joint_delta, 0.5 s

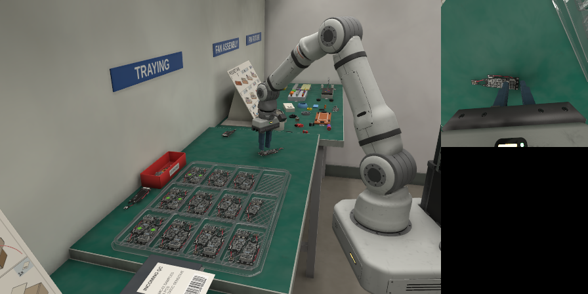R joints 56 24 106 0 46 -6, 355 -428 918, 4 -5 -100, 76 64 0, 24. Torso joints 430. Base. Camera 490 873 1410, 3 -93 -35, -100 -2 -3

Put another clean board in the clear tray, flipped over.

R499521469498550492500 B500500500
